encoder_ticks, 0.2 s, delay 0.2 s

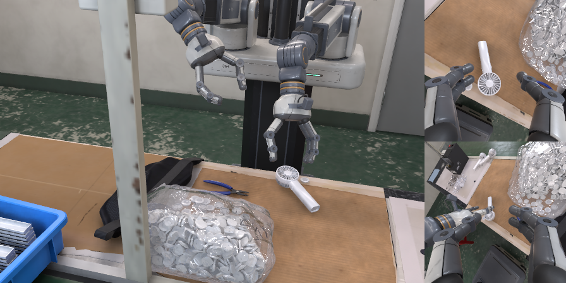R joints 4 101 91 43 -77 60, 649 -49 245, 40 64 -66, 53 -75 -41, 47, tips 0 -33 146, 12 31 146, -12 31 146. L joints -11 89 51 -15 -58 135, 648 110 96, 55 12 -83, 45 -88 17, 75, tips 0 47 146, 12 -45 147, -12 -45 147. Torso joints 549. Camera 1575 139 624, -85 -21 -48, -25 97 2
2092,3198,91,2535,1169,2731,47,0,-33,146,12,31,146,-12,31,146,1923,3058,51,1872,1391,3588,75,0,47,146,12,-45,147,-12,-45,147,549

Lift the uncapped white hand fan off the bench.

2092,3198,91,2535,1169,2731,48,0,-33,146,12,32,146,-12,32,146,1826,3043,41,1708,1302,3757,75,0,47,146,12,-45,147,-12,-46,146,549
